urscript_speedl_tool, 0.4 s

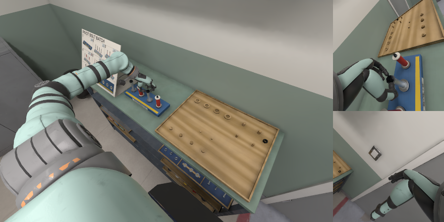R 506 74 -24, 0 100 0, 64 0 76, 81, tips 13 -10 103, 18 89 104, 3 90 105. L -128 493 541, -1 100 0, -100 -1 -10, 12, tips 14 -22 90, 14 -57 92, 6 -37 61. Base. Head 40 47. Camera 582, -4 77 63, 100 6 0

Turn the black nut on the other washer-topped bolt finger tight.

speedl(in_tool([0.000, 0.001, 0.000, 0.00, 0.00, 0.00]), a=5) # right
rq_move(0) # right
set_thumb([0.000, 0.000, 0.000]) # right
set_index([0.000, 0.000, 0.000]) # right
set_middle([0.000, 0.000, 0.000]) # right
speedl(in_tool([0.000, 0.002, 0.002, -0.02, 0.02, -1.80]), a=5) # left
rq_move(216) # left
set_thumb([0.000, 0.000, 0.000]) # left
set_index([0.000, 0.000, 0.000]) # left
set_middle([0.000, 0.000, 0.000]) # left
set_base([0.000, 0.000, 0.000])
set_head([0.00, 0.00])
